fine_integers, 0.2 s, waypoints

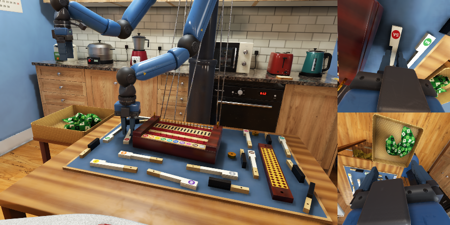R 622 -159 304, 0 0 -100, -50 -87 0, 94. L 508 194 32, 0 0 -100, 76 -65 0, 22. Base. Camera 886 913 401, -60 -73 -33, -78 63 3
62236,-15885,30414,30328,-8151,-61,9400,50822,19423,3224,-28538,-13061,-24,2179,0,0,0

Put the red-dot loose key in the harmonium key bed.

62266,-15956,30457,30328,-8151,-59,9400,50843,19338,3133,-28566,-13055,-83,679,-64,-33,2
